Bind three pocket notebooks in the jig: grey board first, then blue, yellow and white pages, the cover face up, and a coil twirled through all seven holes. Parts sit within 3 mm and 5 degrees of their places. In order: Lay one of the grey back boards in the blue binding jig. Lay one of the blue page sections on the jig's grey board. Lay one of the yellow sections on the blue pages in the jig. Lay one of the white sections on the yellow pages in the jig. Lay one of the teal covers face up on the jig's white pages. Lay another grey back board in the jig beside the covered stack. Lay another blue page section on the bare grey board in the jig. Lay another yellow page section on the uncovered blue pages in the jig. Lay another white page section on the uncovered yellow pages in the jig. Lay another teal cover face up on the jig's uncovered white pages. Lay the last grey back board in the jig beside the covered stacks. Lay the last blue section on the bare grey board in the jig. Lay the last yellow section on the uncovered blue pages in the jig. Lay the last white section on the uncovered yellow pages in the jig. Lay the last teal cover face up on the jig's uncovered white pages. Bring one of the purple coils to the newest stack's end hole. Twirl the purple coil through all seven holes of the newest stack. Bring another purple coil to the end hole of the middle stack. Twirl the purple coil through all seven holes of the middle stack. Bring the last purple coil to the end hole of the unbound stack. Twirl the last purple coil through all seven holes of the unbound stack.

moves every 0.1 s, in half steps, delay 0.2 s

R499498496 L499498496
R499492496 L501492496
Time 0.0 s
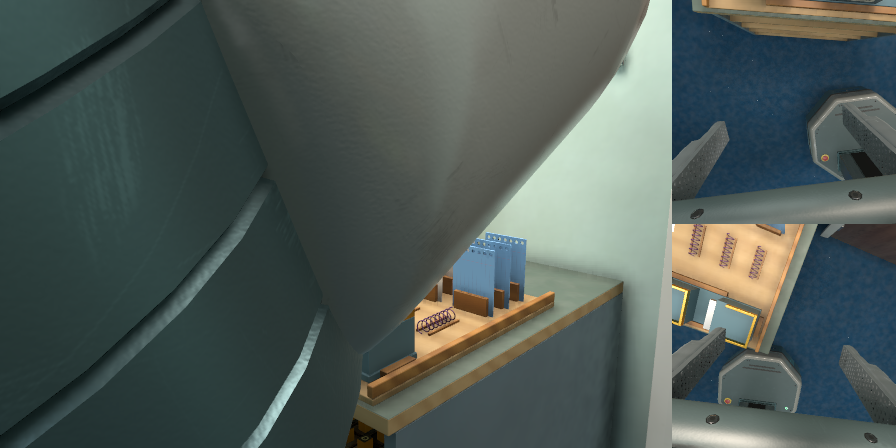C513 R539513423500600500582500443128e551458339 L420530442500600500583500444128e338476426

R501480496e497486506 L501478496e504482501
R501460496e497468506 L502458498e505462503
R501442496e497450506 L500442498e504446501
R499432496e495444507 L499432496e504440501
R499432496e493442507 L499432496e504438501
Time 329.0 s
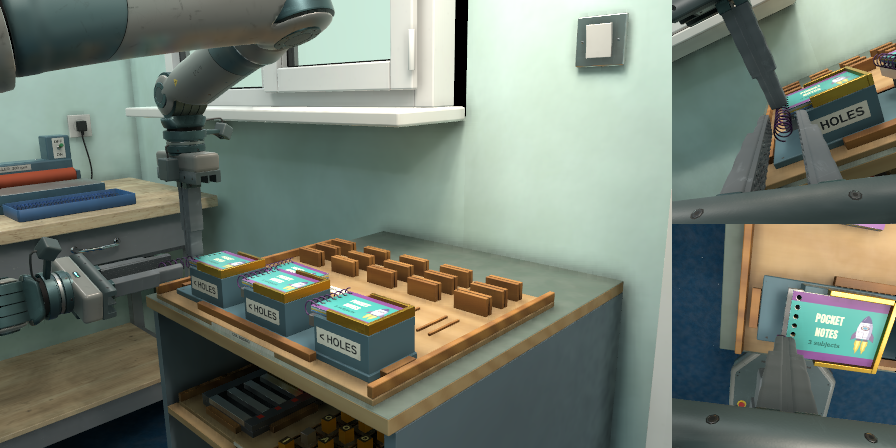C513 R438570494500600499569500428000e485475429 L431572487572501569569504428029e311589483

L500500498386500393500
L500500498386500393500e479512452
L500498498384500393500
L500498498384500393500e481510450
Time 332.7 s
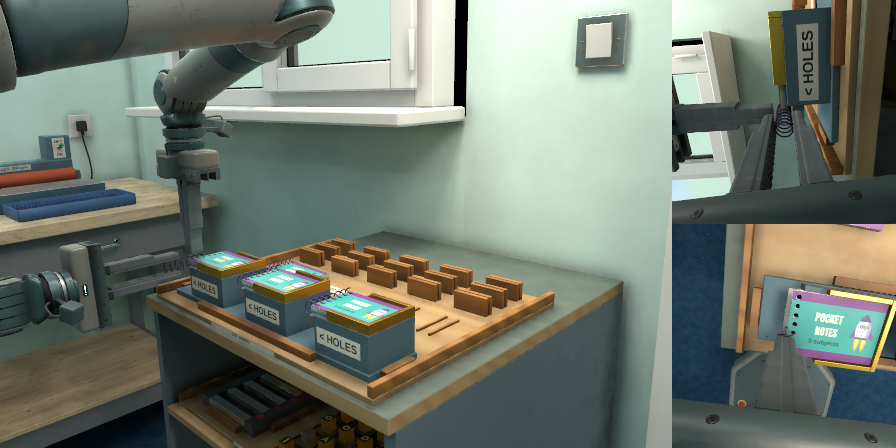C513 R437569494500600499569500428000e485474429 L431572488572500569492599509019e322582499

L502498500609500600500
L502498500609500600500e544470542
L502498500609500600500
L502496500609500600500e548466540
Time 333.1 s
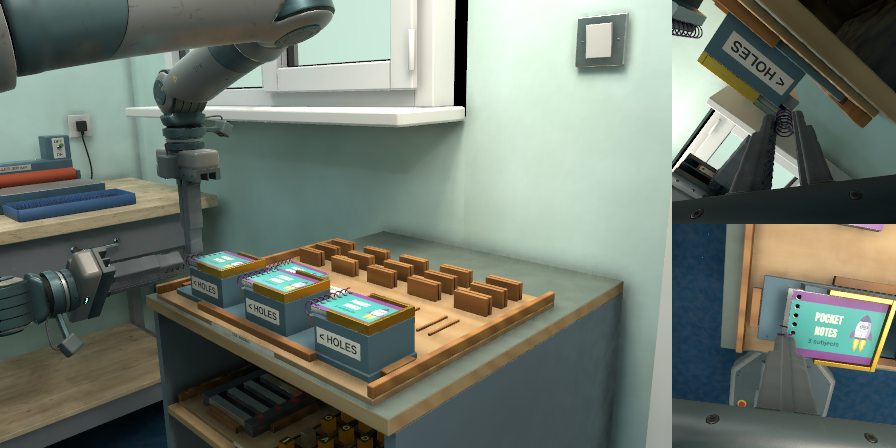C513 R437569494500600499569500428000e485474429 L432572489572500569444559559019e328578506

L502496500609500600500
L502498498609500600500e552462537
L502500498607500602500
R500500498 L502498498607500602500e555458535
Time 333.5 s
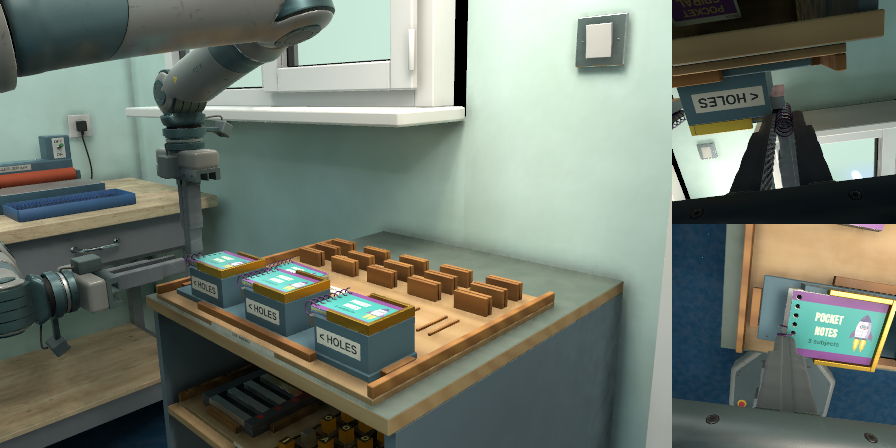C513 R437569494500600499569500428000e485474429 L432572489573499569432481571019e335573512

R500502498 L502498500605500599500
R500506498 L502498500586500581500e533474520
R500508498 L500500500565500560500e509492507
L500500498537500535500
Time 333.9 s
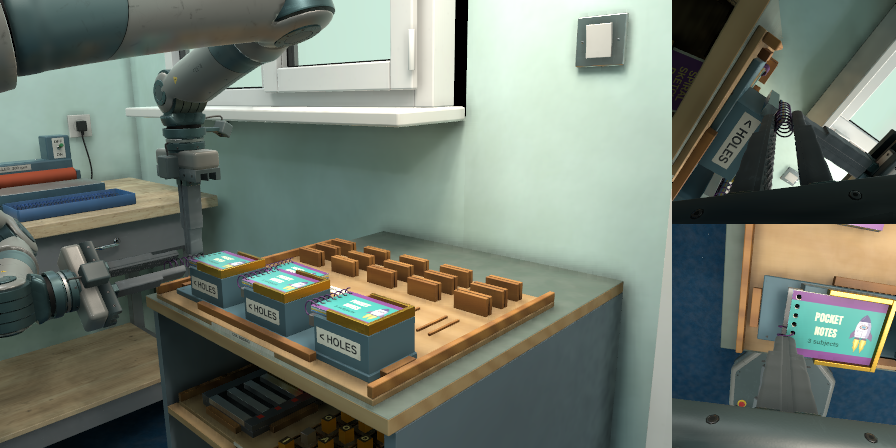C513 R438569494500600499569500428000e485474429 L432572489573499568462416539019e343567517

hold
hold
hold
hold
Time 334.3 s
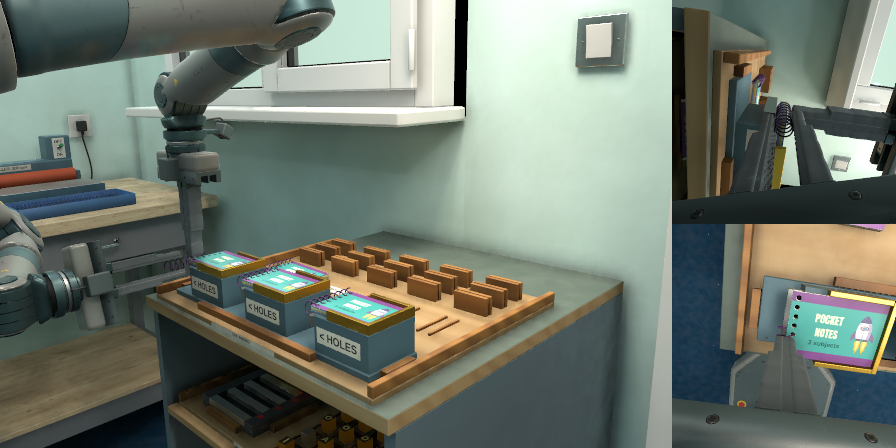C513 R438570494500600499569500428000e485475429 L433572489573500568481404520019e343567517

hold
L500498498500500500510
hold
hold
hold
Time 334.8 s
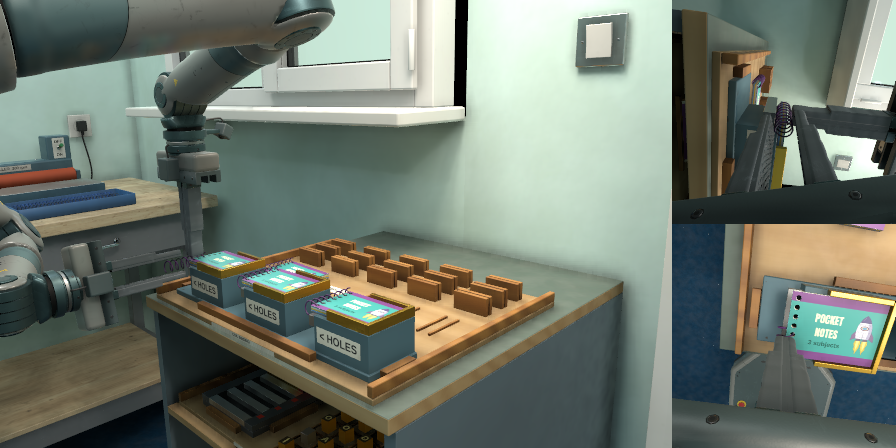C513 R438570494500600499569500428000e485475429 L433572489573500568481404520029e343567517

R499502496 L500498498481500482500
L500498498447500451500
L498498498416500421500e454532474
L498498498396500403500
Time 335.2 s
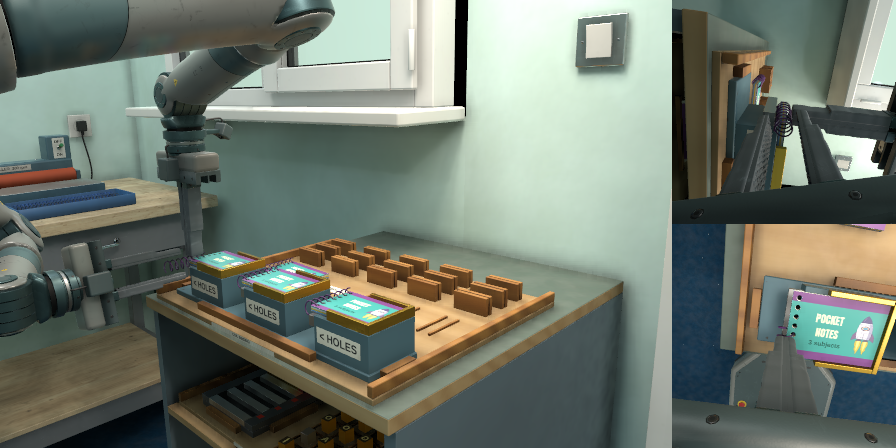C513 R438570494500600500569500428000e485475429 L433572489573500568477406524029e342568516

L497498496389500396500e449536467
L498498498386500395500
L498500498386498393500e455532464
L498498498384498393500
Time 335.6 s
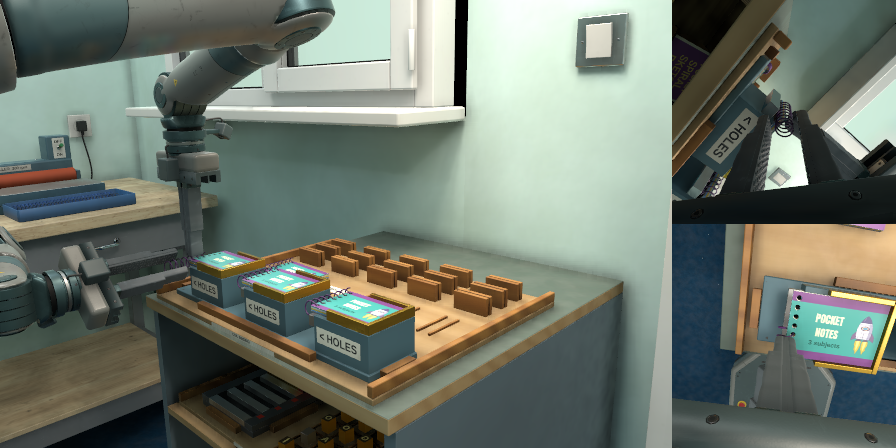C513 R438570494500600500569500428000e485475429 L433572489573500569439454565029e333575510

L498498498384500393500e458528461
L499498496386500393500
L500498498386500393500e460526461
L499500496386500393500
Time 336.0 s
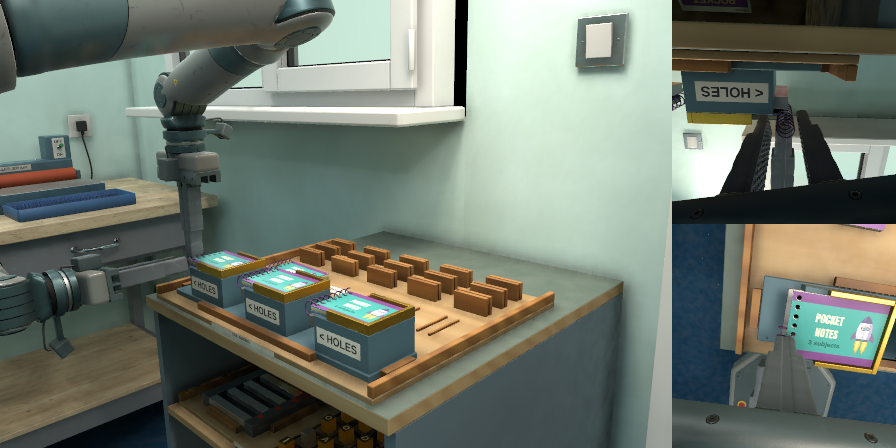C513 R438570494500600500569500428000e485475429 L432572489573500569436539567029e326580504

L498500498384500393500e464522461
L497498496384500393500
L498498498384500393500e468520458
L500498498386500393500
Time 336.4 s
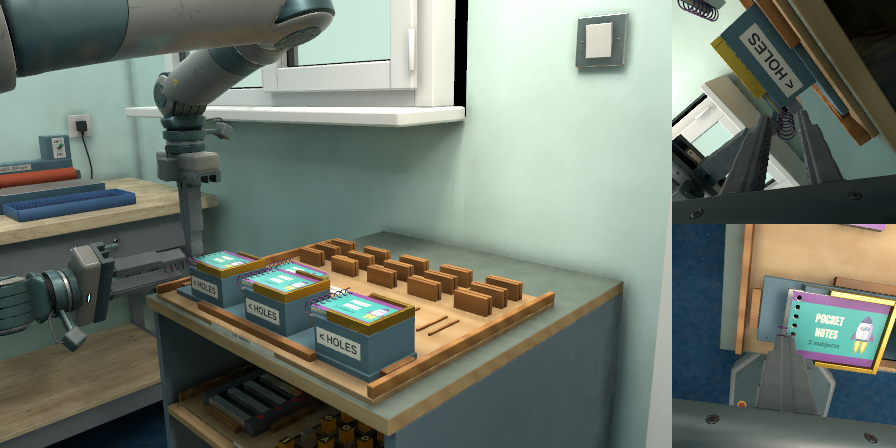C513 R438570494500600500569500428000e485475429 L432572489573500569479595522029e320584497

L500498498386498395500e472520455
L499498496384500395500
L497498496384500393500e473518453
L497498496384500393500
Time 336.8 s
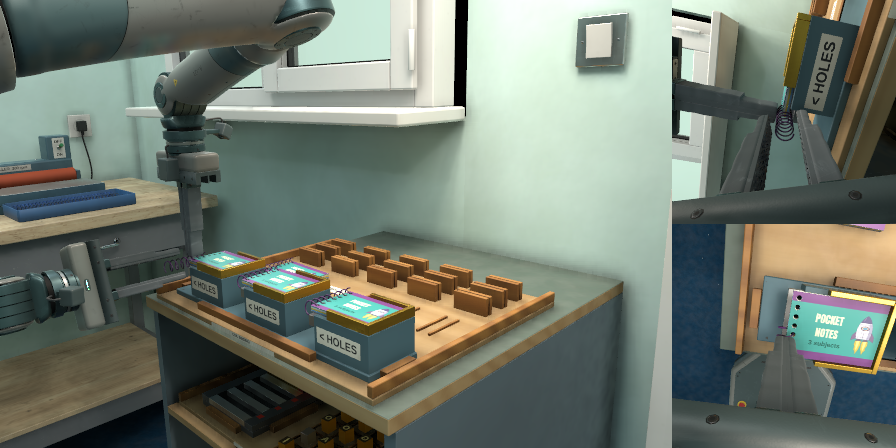C513 R438570494500600500569500428000e485475429 L432572489573500569536585461029e314587489

L498498498386498393500e475516453
L498498498386500393500
L500498498386500393500e477514449
L498500498384500393500e476514447
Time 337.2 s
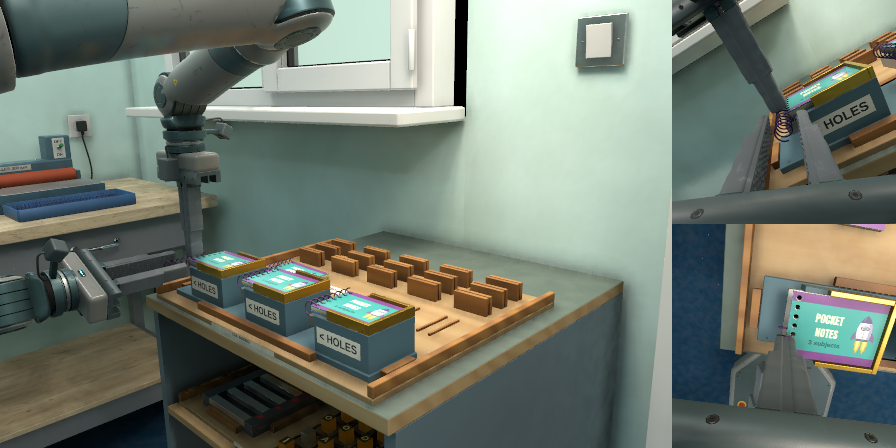C513 R438570494500600500569500428000e485475429 L432572489573500569568514428029e310590481

L498498498384500393500
L498498498384500393500e480512442
L500498498386500393500e482510442
L500498498386500393500
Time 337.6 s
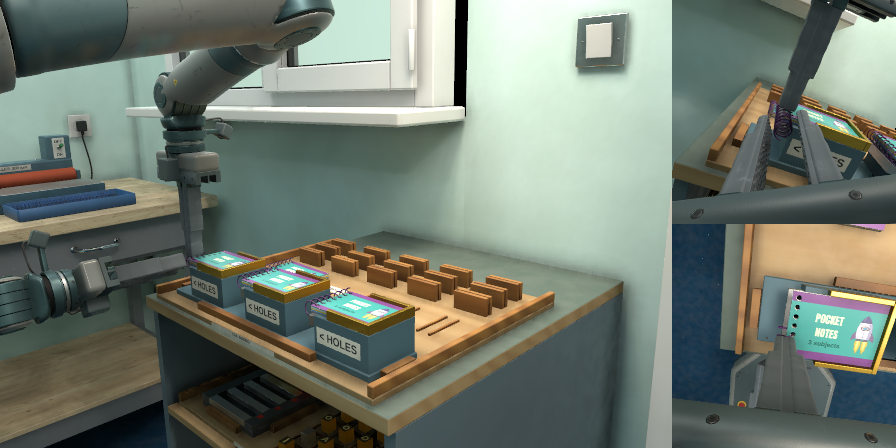C513 R438570494500600500569500428000e485475429 L432572489573500569551433446029e306592471

L499500496405500410500e489508449
L497500496437500442500
L498498498
hold
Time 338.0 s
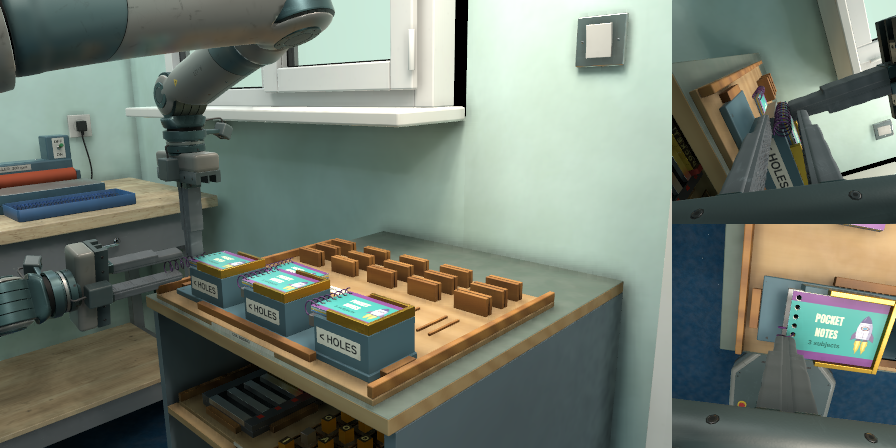C513 R438570494500600500569500428000e485475429 L432572489573500569502400497029e304594463

hold
hold
L500498498500500500489
hold
